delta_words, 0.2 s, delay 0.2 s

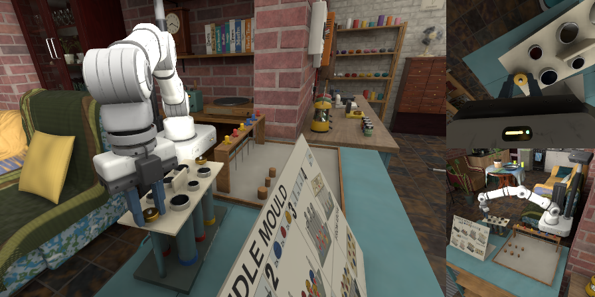R -138 243 307, 0 100 0, 70 0 71, 29. Base. Camera 416, -2 39 92, 100 5 0

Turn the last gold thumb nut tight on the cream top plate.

R right 0 cw 24 open 15 B500500500
